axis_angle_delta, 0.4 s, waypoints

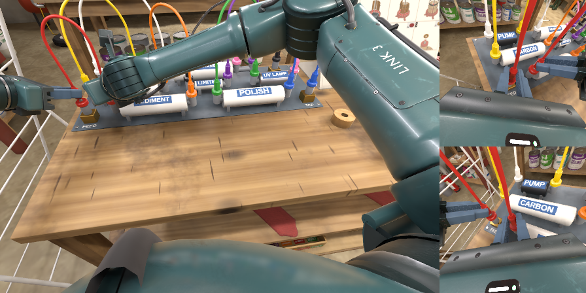R 622 80 96, 79 34 -51, 39 -92 -2, 16. L 638 163 97, 60 -62 -51, -72 -70 1, 16. Base. Head -20 48. Camera 102 -27 382, 63 -23 -74, -34 -94 0

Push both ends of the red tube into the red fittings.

right position: 0.0 -0.1 -3.8; rotation: -0.37 0.93 0.01 4.2; gripper: 0.0
left position: -0.2 0.2 -4.2; rotation: 0.55 0.83 -0.14 5.0; gripper: 0.0
base: 0.0 0.0 0.0
